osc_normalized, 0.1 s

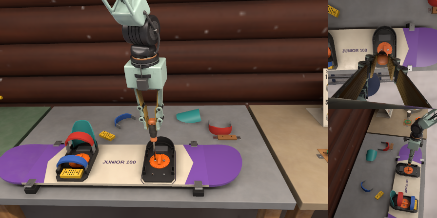R 615 -282 239, 5 -3 -100, -17 -98 2, 32. Camera -92 -367 717, 86 5 -51, 4 -100 -3

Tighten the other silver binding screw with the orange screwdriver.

[0.005, 0.007, 0.000, -0.012, 0.003, -0.221, 0.81]
